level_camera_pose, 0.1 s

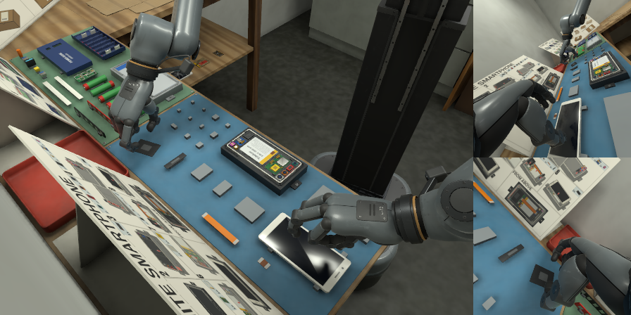R -212 574 579, 1 100 0, -53 1 -85, 25, tips 17 18 107, 27 75 109, 6 44 75, -13 40 66. L 134 530 312, -33 94 8, 91 34 -23, 60, tips 17 -8 124, 27 -84 125, 6 -85 124, -13 -41 67. Camera 604, 0 74 67, 100 1 0
R447644395501600500447501415025t500500500i500500500m500500500r500500500 L533633328467594508591534477060t500500500i500500500m500500500r500500500

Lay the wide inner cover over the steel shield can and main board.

R447646395501600500448501415026 Lt500501500
